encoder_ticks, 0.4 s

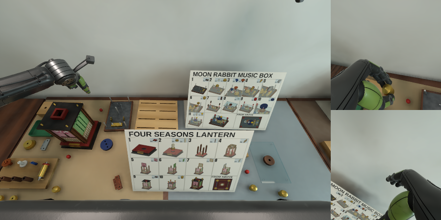R joints 116 48 -73 82 82 -98 32, 530 -289 571, -1 0 -100, 100 0 -1, 96, tips 15 -12 123, 21 106 124, 4 106 125, -13 107 122, -28 104 102. L joints 78 61 -93 96 44 -66 93, 561 374 188, 10 -9 -99, -75 -66 -1, 18, tips 15 -29 124, 23 -61 125, 6 -62 125, -10 -43 56, -22 -42 51. Torso joints 474. Base. Head 0 55. Camera 96 0 682, 57 0 -82, 0 -100 0
3367,2599,1218,2987,2977,935,2416,96,15,-12,123,21,106,124,4,106,125,-13,107,122,-28,104,102,2936,2740,992,3140,2546,1294,3102,18,15,-29,124,23,-61,125,6,-62,125,-10,-43,56,-22,-42,51,474,0,0,2048,2049,2674

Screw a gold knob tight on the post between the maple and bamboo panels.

3367,2599,1218,2986,2977,936,2415,96,15,-12,123,21,106,124,4,106,125,-13,107,122,-28,104,102,2970,2888,1014,3288,2625,1363,2898,3,16,-40,121,22,-56,123,6,-56,123,-11,-43,56,-22,-42,51,474,0,0,2048,2047,2673
